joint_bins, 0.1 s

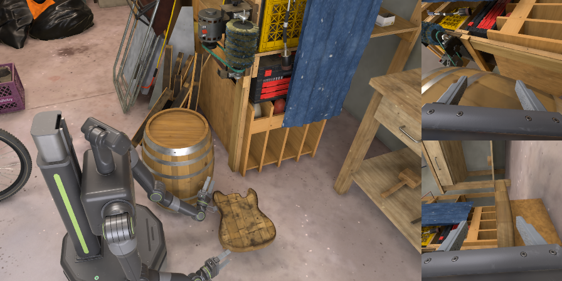R joints 2 4 62 136 -37 -49, 557 -179 210, 90 43 2, 3 -1 -100, 86. L joints 26 -9 29 46 94 45, 563 252 309, 49 71 51, 36 36 -86, 86. Torso joints 195. Camera 223 -1012 1815, 19 72 -67, 98 -22 4

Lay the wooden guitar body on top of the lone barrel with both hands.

129 127 125 129 127 126 206 125 128 127 128 126 129 206 128
